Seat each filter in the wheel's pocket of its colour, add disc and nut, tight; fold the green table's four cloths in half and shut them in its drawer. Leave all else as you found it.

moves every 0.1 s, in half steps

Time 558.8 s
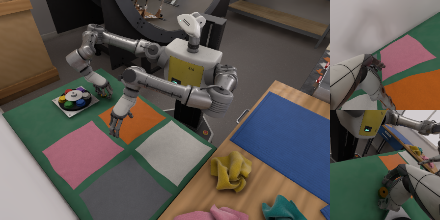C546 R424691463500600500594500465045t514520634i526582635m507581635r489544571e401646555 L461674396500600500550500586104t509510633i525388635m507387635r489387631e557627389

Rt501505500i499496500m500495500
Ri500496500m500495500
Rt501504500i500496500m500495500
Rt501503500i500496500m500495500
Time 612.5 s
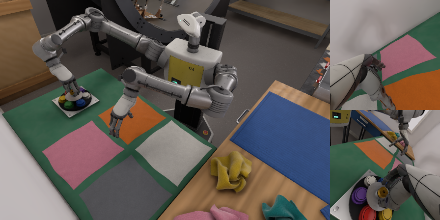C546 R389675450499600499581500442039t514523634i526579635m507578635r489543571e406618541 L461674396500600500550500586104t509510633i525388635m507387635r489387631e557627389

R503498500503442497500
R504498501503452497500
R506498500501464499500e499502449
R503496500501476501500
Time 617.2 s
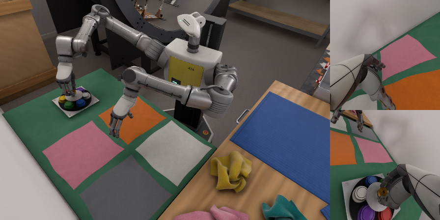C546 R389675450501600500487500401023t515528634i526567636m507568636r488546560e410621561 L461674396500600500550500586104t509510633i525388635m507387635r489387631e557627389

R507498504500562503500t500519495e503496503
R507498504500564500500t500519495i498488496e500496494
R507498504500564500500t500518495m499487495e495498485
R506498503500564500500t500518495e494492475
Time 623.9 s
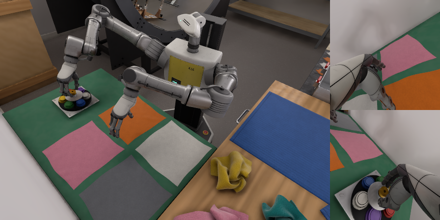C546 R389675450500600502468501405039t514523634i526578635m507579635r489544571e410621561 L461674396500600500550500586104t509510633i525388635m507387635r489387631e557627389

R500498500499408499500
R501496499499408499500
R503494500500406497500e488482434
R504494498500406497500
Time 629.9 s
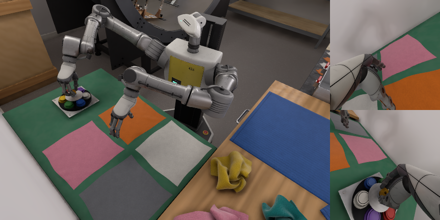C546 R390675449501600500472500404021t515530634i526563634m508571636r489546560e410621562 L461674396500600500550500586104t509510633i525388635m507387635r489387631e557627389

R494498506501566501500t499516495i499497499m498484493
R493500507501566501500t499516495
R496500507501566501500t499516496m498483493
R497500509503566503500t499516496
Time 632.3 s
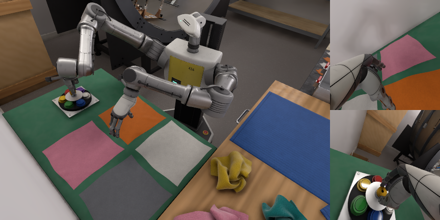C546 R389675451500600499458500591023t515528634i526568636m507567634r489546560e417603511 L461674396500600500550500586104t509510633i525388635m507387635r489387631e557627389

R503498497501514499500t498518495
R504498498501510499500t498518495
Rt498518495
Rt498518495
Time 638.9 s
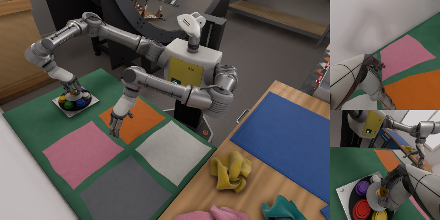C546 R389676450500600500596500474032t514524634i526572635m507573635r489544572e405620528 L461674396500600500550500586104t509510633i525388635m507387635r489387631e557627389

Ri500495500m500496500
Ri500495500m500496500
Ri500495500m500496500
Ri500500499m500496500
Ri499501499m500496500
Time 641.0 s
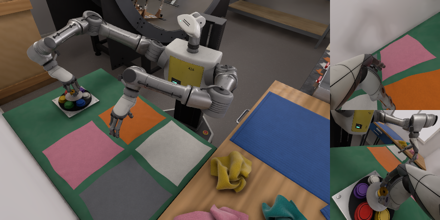C546 R389676450500600500590500456023t515527634i526566635m506566634r489546560e405619533 L461674396500600500550500586104t509510633i525388635m507387635r489387631e557627389

R503498503500540500500t503535486
R504498504500542500500t503536486i496480492m500487494
R504496504499542501500t503536486
R504496501499542501500t503535487
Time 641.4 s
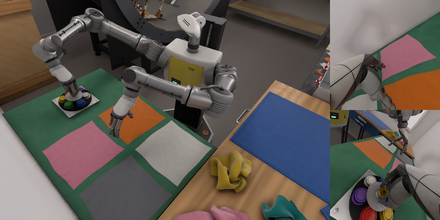C546 R389676450500600500574500433022t515528634i526565635m505567635r489546560e406619541 L461674396500600500550500586104t509510633i525388635m506387635r489387631e557627389

R503498500500540500500t502535487m501484493e506496531
R501498499499540499500t502535487i496482493
R500498500497542500500t502535486
R501498501499542501500t503536486i496483493
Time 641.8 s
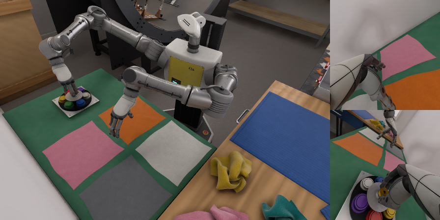C546 R389676450501600500555500417022t515527634i527564635m508568635r489546560e408619549 L461674396500600500550500586104t509510633i525388635m507387635r489387631e557627389

R500498500499542501500t503536486
R499498499500540500500t502534487m497482492
R496498499500540500500t502535487i496486494
R496498499500540503500t502535486m498481491e508496521
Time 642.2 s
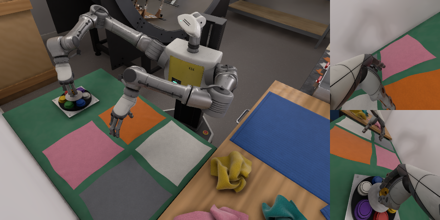C546 R390676450501600500527500404020t515529633i526560634m507569635r489546560e409620555 L461674396500600500550500586104t509510633i525388635m507387635r489387631e557627389

R493498499500538503500t502534487i497489495m499480491
R490498499499532501500t503533487i497488495m499481492
R490498499499524501500t503533487m498481491
R489496500500518503500t503533487
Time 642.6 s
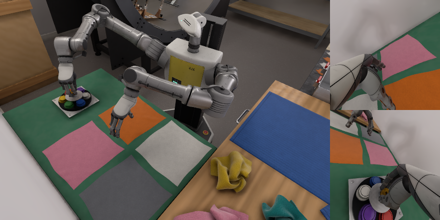C546 R391676450501600500505500400017t515530633i525558633m508570635r489546560e410620559 L461674396500600500550500586104t509510633i525388635m507387635r489387631e556627389

R489496500500512503500t503533487
Rt503533487
Rt504536486i497486495m498477491
R486498500500504500500t504536486
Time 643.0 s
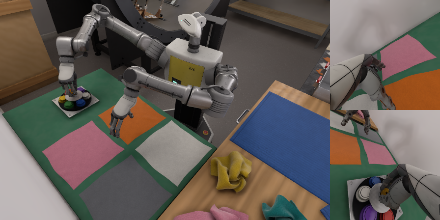C546 R391676450501600500501500400017t515531633i524557634m508570635r489546560e410620560 L461674396500600500550500586104t509510633i525388635m507387635r489387631e556627389

Rt504536486i498486494
R486498500t504535485
Rt504535485
Rt503527491i497492496m497482493
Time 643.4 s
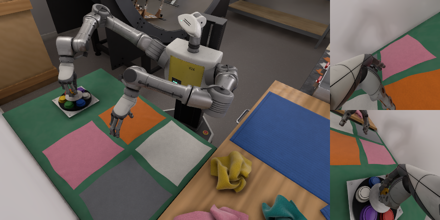C546 R391676450501600500499500400015t515531634i526554633m510570636r489546560e410620560 L461674396500600500550500586104t509510633i525388635m507387635r489387631e556627389

R487498502500500503500t501510498i499498499m498494498
Rt500499500i500501500m499500500
Ri499501500m500500499
Ri499500500m500500499
Rt500500499i499500499
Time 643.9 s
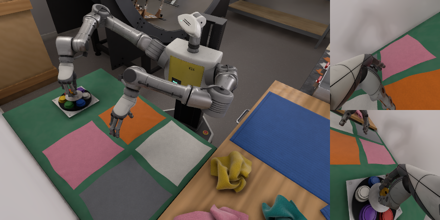C546 R390676450501600500500500400021t515528634i527558634m509573636r489546560e410620560 L461674396500600500550500586104t509510633i525388635m507387635r489387631e556627389

Rt500498499i499502499m500501499
Rt499495500i500509500m500504499r500499503
Rt499492500i499516500m498508499r500499506
Rt498490501i496522500m498509500r500499506
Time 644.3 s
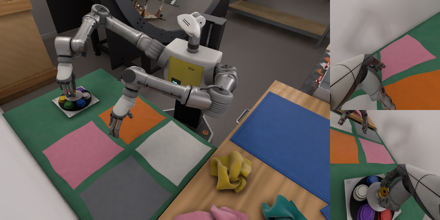C546 R389676450501600500499500400033t514523633i528569634m509577635r489545563e410620560 L460674396500600500550500586104t509510633i525388635m507387635r489387631e556627389

Rt499494501i497520500m498505500r500499506
Rt500499500i499507500r500499505
Rt500502500i501498501r500499504
R503498500
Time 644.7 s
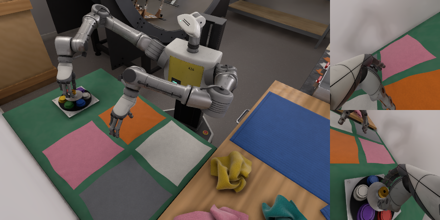C546 R389676450500600500499500400047t513519634i526583635m507582635r489544570e410620560 L461674396500600500550500586104t509510633i525388635m507387635r489387631e557627389

Rt500501500
Rt500501500
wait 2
R501498501t500503500i500497500m500497500
R500498503t500505500
Rt501517497i499492499m500492498r500500498
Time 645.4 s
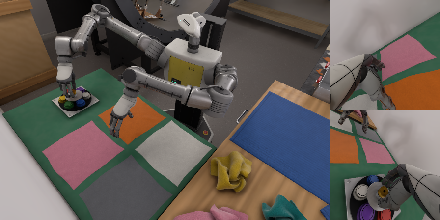C546 R389676450500600500500500400039t514523634i526579635m507579635r489544571e410620560 L461674396500600500550500586104t509510633i525388635m507387635r489387631e557627389

R501498501t500501500i500498500m500498500r500500501
Rt500500501i500496500m500496500
Rt499496501i500496500m500497501
Rm500496500
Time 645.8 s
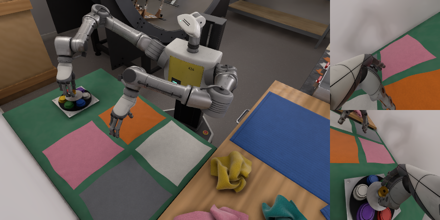C546 R389676450500600500500500400032t514525634i525573635m507574635r489544572e410620560 L461674396500600500550500586104t509510633i525388635m507387635r489387631e557627389

Ri500496500m500495500
Rt500499500i500496500m500495500
Ri500496500m500495500
Rt500503500i500499500m500499500
Rt502517496i499494498m499493497r500500498
Rt503530491i498487496m499487494r500500497
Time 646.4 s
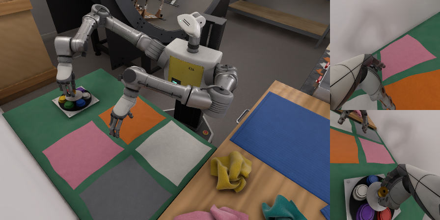C546 R389676450500600500500500400026t515527634i526569635m507570635r489544571e410620560 L461674396500600500550500586104t509510633i525388635m507387635r489387631e557627389

Rt504536486i498483494m499482492r500500497
Rt503534487i498483494r500500497
Rt503535486i497481493m499481492r500500497
Rt503535486r500500497
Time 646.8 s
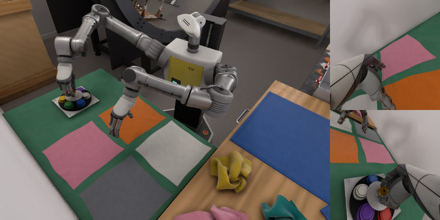C546 R388676450500600500499500400023t515530633i526569635m506569635r489544568e410620560 L461674396500600500550500586104t509510633i525388635m506387635r489387631e557627389

Rt503535486m500482492r500500497
Rt503535486r500501497
Rt503535486r500501497
Rt503535486r500501497
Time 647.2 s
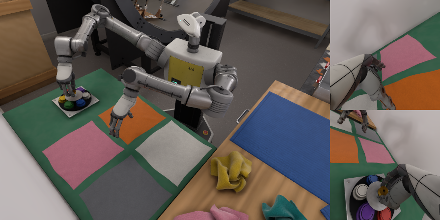C546 R388676450500600500499500400023t515529634i526569635m507568635r489545563e410620560 L461674396500600500550500586104t509510633i525388635m507387635r489387631e557627389

R504496501500508500500t503535486
R504496501500516500500t503535486m499483492r500501498
R504496501500520500500t503535486
R504496501500522500500t503535486r500501499
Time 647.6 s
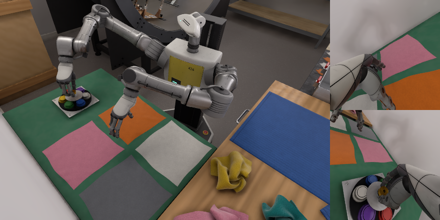C546 R389676450500600500490500400022t515530634i526568635m506568635r489546560e410620561 L461674396500600500550500586104t509510633i525388635m507387635r489387631e557627389

R503496500500524500500t503535486
R501496501500524500500t503535486
R501496501500524500500t503535486
R501496501500520503500t502535486
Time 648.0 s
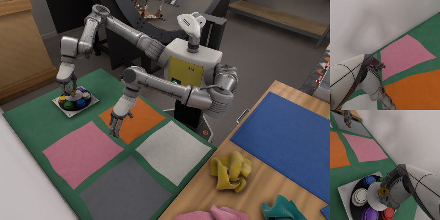C546 R389676450501600500476500403022t515530634i526567635m506568635r489546560e410621562 L461674396500600500550500586104t509510633i525388635m507387635r489387631e557627389

R501496501500514503500t502535486
Rt502535486
Rt502535486
Rt502535486
Rt501527491i497487496m500487495
Rt500509498i499496499m500495499
Rt500499500i500501500m500500499
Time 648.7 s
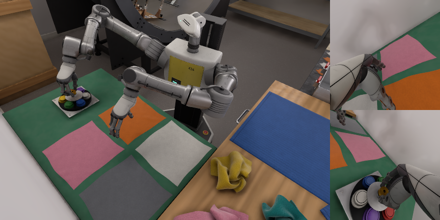C546 R389676450500600500469500405022t515529634i526567635m506569635r489546560e410621562 L461674396500600500550500586104t509510633i525388635m507387635r489387631e557627389

Rm500500499
Rm500500499
Rt500500499i499500500m500501500
R504498501500500500500t500498500i500502500m500503500
Rt499494500i499507500m500508500r500499503
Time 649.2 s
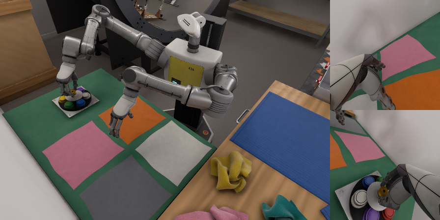C546 R389676450500600500468500405028t515527633i527570635m506571635r489546560e410621562 L461674396500600500550500586104t509510633i525388635m507387635r489387631e557627389

Rt499492500i499512499m500510500r500499506
Rt499494500i499510500m501508500r500499507
Rr500499506
Rr500498505
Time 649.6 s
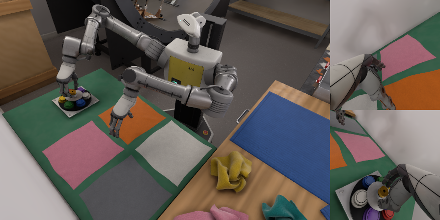C546 R389676450500600500468500405046t513519634i526582635m507581635r489545568e410621562 L461674396500600500550500586104t509510633i525388635m506387635r489387631e557627389

R503496500i500501500m500501500
R501488501m500501500r500499502
R501476501t500499500i500501500m500502500r500500501
R504458501i500501500
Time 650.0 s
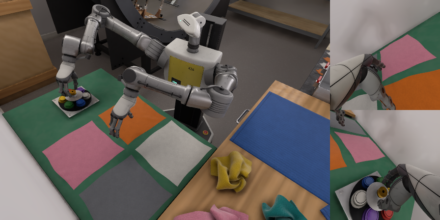C546 R388674450500600500469500405048t513519634i526583635m507583635r489543571e410621562 L461674396500600500550500586104t509510633i525388635m507387635r489387631e557627389

R507444501t500498500i500502500m500502500
R520438499493500502500
R537446499486502506500t500498500i500502500m500502500
R554462499479502508500
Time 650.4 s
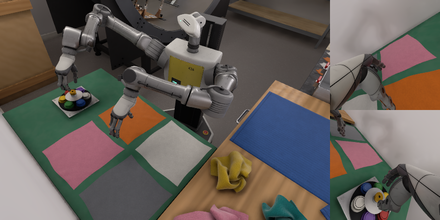C546 R392663450498600495468495405051t513517634i526585635m507585635r489543571e411621564 L461674396500600500550500586104t509510633i525388635m507387635r489387631e557627389

R566478497473502511500t500498500i500502500
R572486497471502511500m500501500
R572490497469502509500m500501500
R569492497470502508500t500498500i500501500m500502500
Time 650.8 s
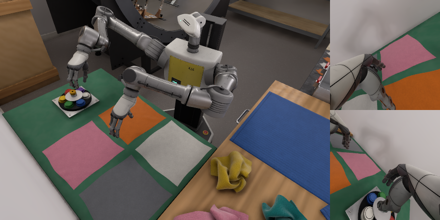C546 R403660448491597478467476408054t513515634i526586635m507586635r489543571e413627572 L461674396500600500550500586104t509510633i525388635m507387635r489387631e557627389

R566494497473500508500i500501500
R552494497480500506500t500498500i500502500m500502500
R535496498486500503500
R518498498493500502500
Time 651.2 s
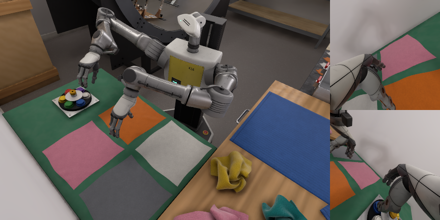C546 R415658447485591462468459415058t513513634i526588635m507588635r489543571e413629576 L461674396500600500550500586104t509510633i525388635m506387635r489387631e557627389

hold
hold
hold
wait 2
R503492500e500492497 L503492500e497496500
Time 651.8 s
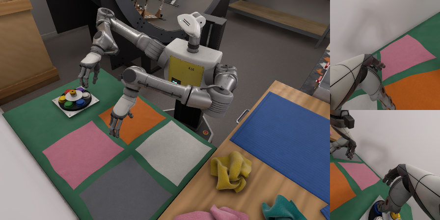C546 R416658447485591461468458415059t513513634i526588635m507589635r489543571e413630576 L461674396500600500550500586104t509510633i525388635m507387635r489387631e556627389

R503480500e500482497 L503480500e497484500
R503466500e500468497 L501466501e497472500
R503454503e500460497 L503456503e497462500
R503446503e500454497 L504448501e499456501
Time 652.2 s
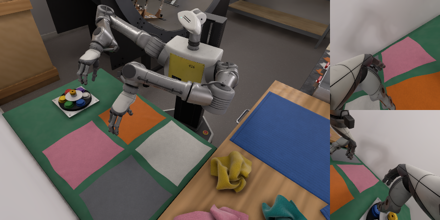C546 R416652447486591461468458415059t513513634i526588635m507589635r489543571e413624576 L461668396500600500550500586104t509510633i525388635m507387635r489387631e556621389

R503444503e500454497 L503444500e499454501
R503450500e498454496 L503450500e497458500
R503454500e498454496 L501454501e497460500
R503456500e498454496 L501456501e497460500
